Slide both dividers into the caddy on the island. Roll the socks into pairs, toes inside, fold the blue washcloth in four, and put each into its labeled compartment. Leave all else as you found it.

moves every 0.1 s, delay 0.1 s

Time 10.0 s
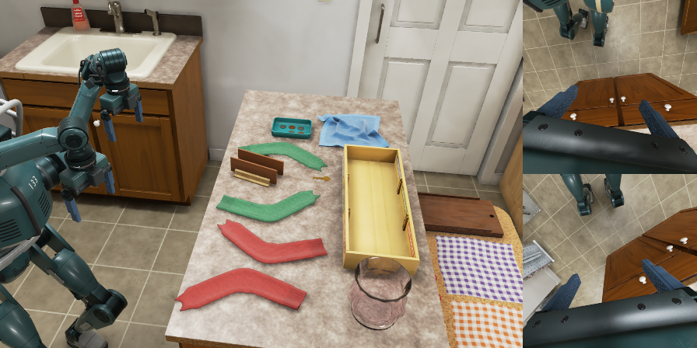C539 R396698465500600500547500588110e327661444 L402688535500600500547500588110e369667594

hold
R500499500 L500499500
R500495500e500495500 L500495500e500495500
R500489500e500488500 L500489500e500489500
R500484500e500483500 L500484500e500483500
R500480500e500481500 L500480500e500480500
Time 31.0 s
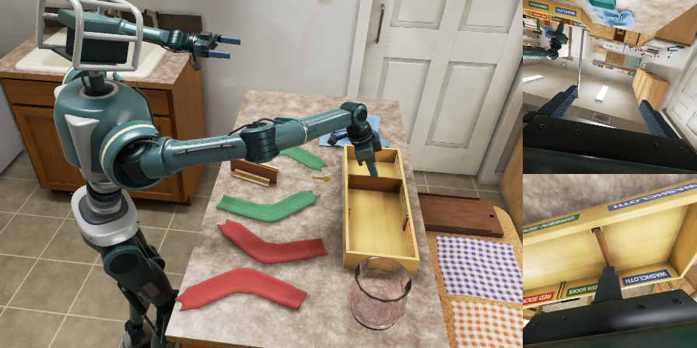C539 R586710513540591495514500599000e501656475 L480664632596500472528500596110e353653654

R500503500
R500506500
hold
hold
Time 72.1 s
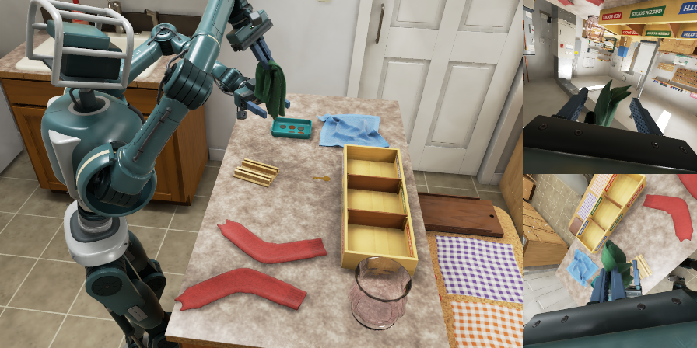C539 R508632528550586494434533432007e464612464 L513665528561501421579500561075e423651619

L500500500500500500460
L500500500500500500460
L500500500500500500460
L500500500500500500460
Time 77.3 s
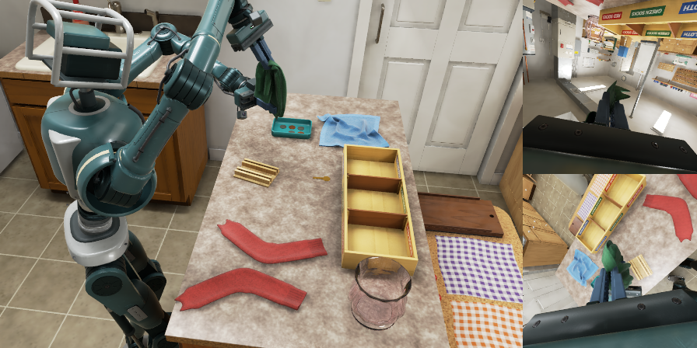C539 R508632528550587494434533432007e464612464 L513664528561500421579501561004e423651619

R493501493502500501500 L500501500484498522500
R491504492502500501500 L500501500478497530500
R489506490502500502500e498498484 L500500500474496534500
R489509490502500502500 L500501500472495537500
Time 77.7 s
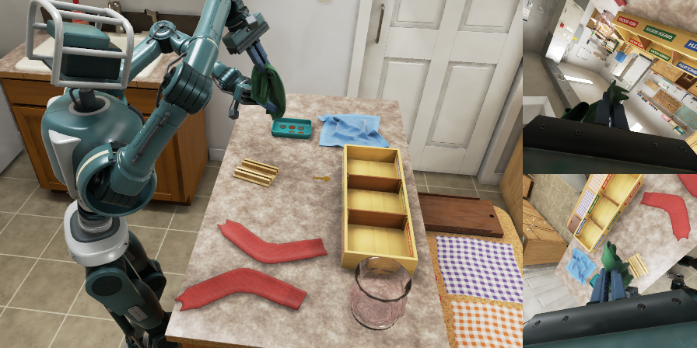C539 R505633525548587497434534433007e464612459 L513665528563502423569544558004e422649619

R490511491502500502500 L500501501470494537500e498497500
R491512492503500503500 L501501501469494537500
R492513492 L501501500469494537500
R493514493502500502500 L500501500469494537500
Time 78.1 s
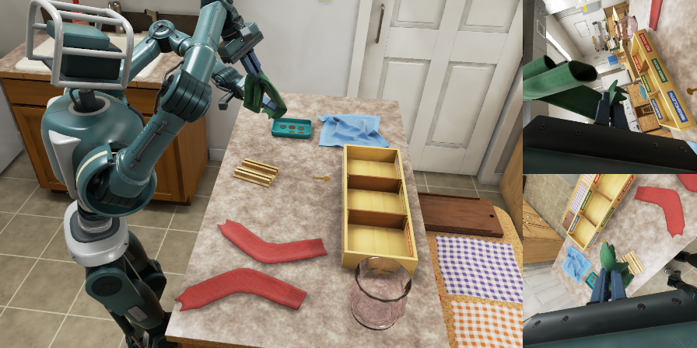C539 R500638521546589500433534435007e464612452 L513665528567505426526592530004e422648619

R494515494502500502500 L499500500469493536500
R495515495503500502500 L500500501468492535500
R497515496503500502500 L501501501468491535500
R498515497502500503500 L501501501467491535500
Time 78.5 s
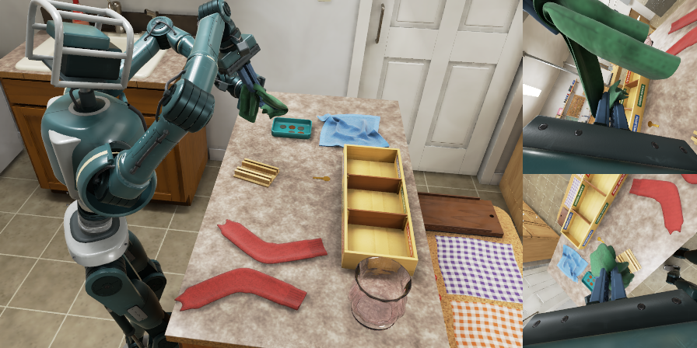C539 R498644518543590503432535436007e466614446 L513665529571509430472595485004e421645618

R499516498502500503500 L501500501466491534500
R500516499502500502500 L501500501466490533500
R501515499503500502500 L501501501466490533500
R502514500503500502500 L501500501466490533500
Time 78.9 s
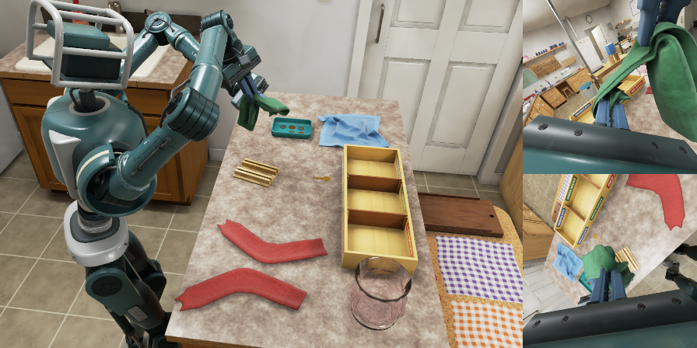C539 R498651518540591506431535437007e468617442 L513665529574512434439552440004e420641616

R503514501502500502500 L501500501465490532500
R504514502502500502500 L501500501465489532500
R505513502502500502500 L501500501464488531500
R506512502502500502500 L501500501464488530500
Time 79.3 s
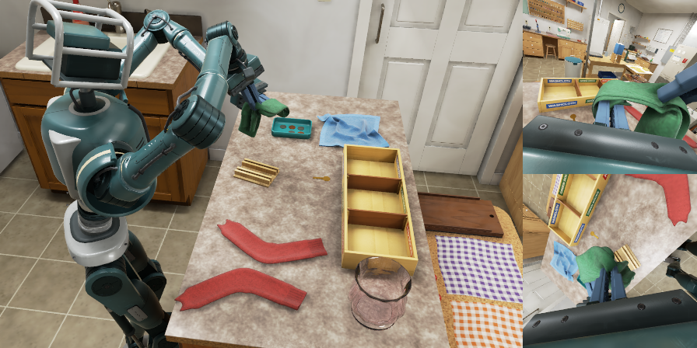C539 R499657518538592510430535438007e471620440 L514666529577516438440484421004e420639615

R506511503502500502500 L501500501466489528500
R506509504502499502500 L501500502469490525500
R505506503 L501499502476492519500
R503505501501500501500 L501498502484494513500
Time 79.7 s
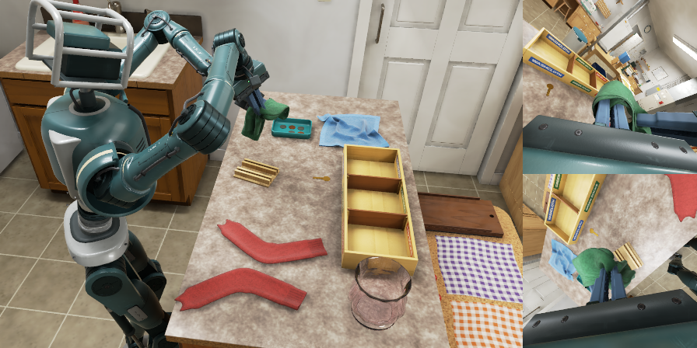C539 R502661520535593513429536439007e473623439 L514666529579519442469430435004e420639615

R501503500 L501498502491497507500
hold
hold
hold
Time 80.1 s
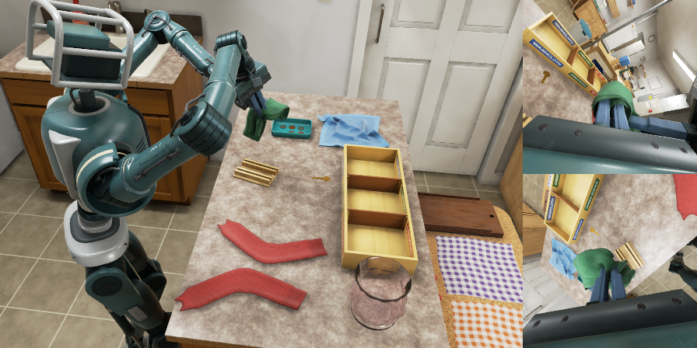C539 R503662520535592515429537440007e474623439 L513667529579520442478421442004e420639615

hold
hold
hold
hold
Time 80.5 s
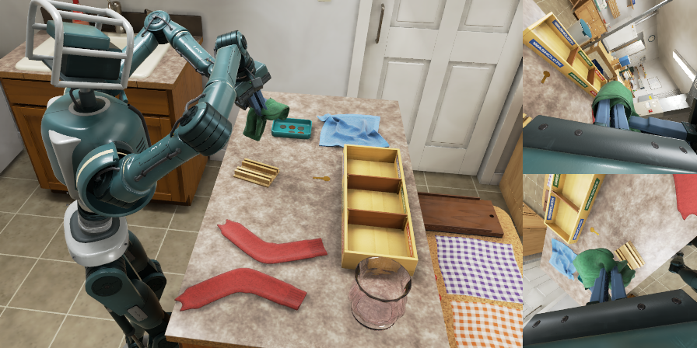C539 R503662520535592515429537440007e474623439 L513667529579520442478421442004e420639615

hold
hold
R500501499499500501523
hold
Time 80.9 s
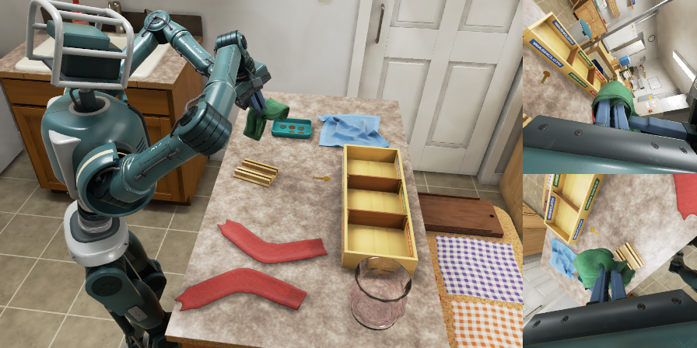C539 R503662520535592515429537440007e474623439 L513667529579520442478421442004e420639615

hold
hold
hold
hold
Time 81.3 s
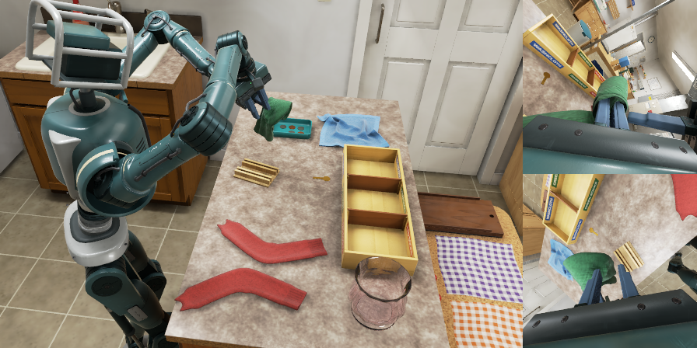C539 R503662520534593514429536440030e474624439 L514666530579520443478421442004e420639615

R500500500 L500500500498499502500
L500500500492498506500
R500498499500499500540 L500500499484496511500
R500495498501497501540 L500500500475494518500
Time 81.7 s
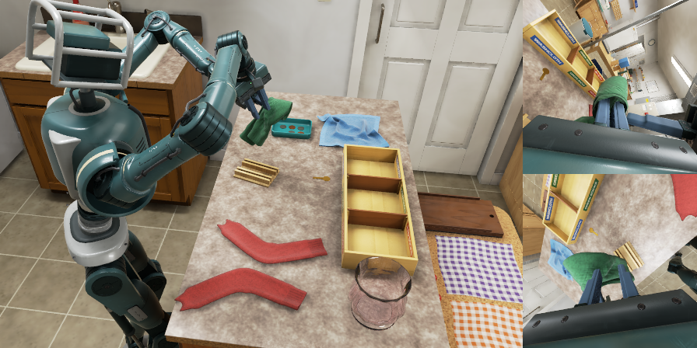C539 R503662520534593514429535440030e474624439 L514666530580520443484416449004e420639615

R500492498503495502540 L500500500468492524500
R500491497504494503540 L500500500463491527500
R502491497503493504540 L500500500461491529500
R503491498502493504537 L500500500461491530500
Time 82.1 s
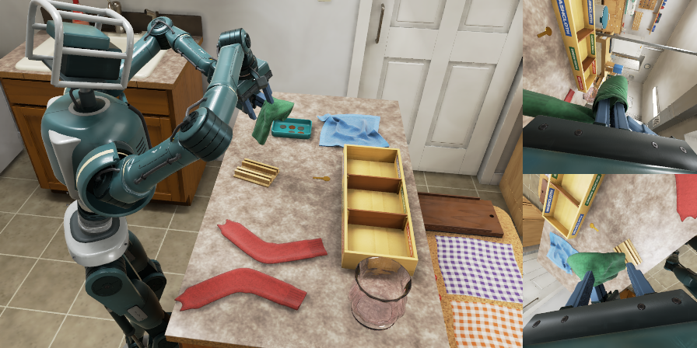C539 R503659519530593520432536436063e474625437 L514666530579521442522403495004e422645617

R507490501501494505500 L501499500462490530500
R512491505499496505500 L500500499462490529500
R517492508497498505500 L500500499461490529500
R518494510496499505500e503496526 L500501501461490530500e505521504
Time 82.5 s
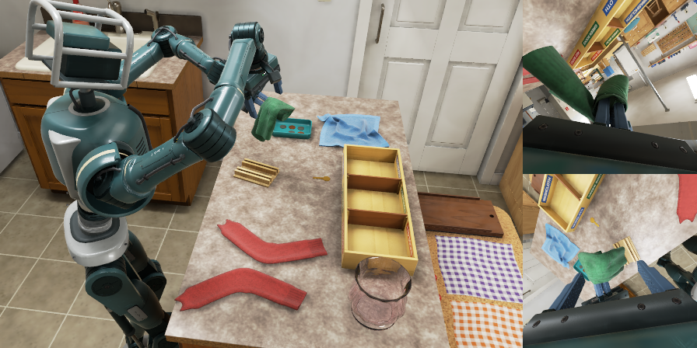C539 R507655520522595522435531431095e476626438 L514666529578523441557434550004e423653619

R518496510496499505500 L500500501462491530500
R517496509496500504500 L499499499462491530500
R513497507496500503500 L500500499462490531500
L500501500462490531500e505521499
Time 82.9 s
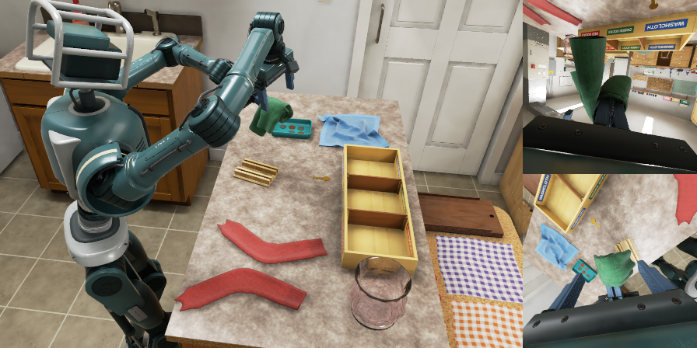C539 R514653524514598516434522428095e478625449 L513666529576524439562501578004e425662621

R501500501 L500500499462491531500
R500500499 L499500498462491531500
L500500499464491531500e504517497
L500500500466492529500
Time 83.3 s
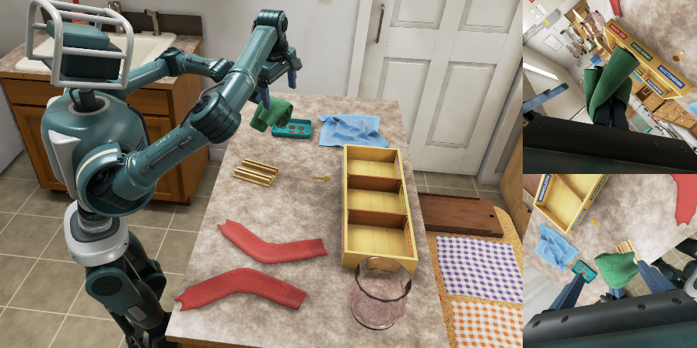C539 R515653524514598515434521428095e478625452 L513666529573524436535567566004e427672620

L500500500471493525500
L500500500479495519500
L500500499488497511500
L500500499495498505500
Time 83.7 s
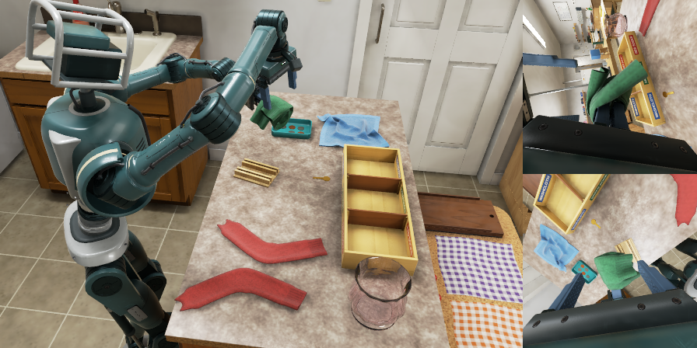C539 R515653524514598515434521428095e478625452 L513666529571525434505592539004e428677619

hold
L499500500500500500500
hold
L500500500
